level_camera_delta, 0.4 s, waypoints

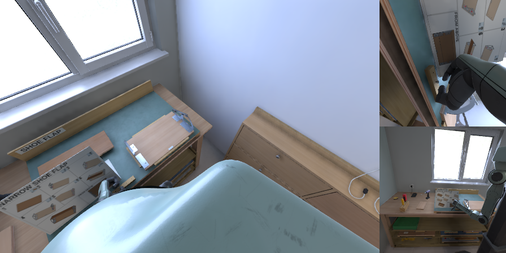R -390 856 187, 41 74 54, -80 0 60, 6, tips 22 38 129, 24 75 130, 8 52 89, -13 48 79. Base. Head -52 55. Camera 933, 0 82 57, 100 0 0

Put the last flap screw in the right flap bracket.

R496507496500500500501t500500500i500500500m500500500r500500500 B500500500
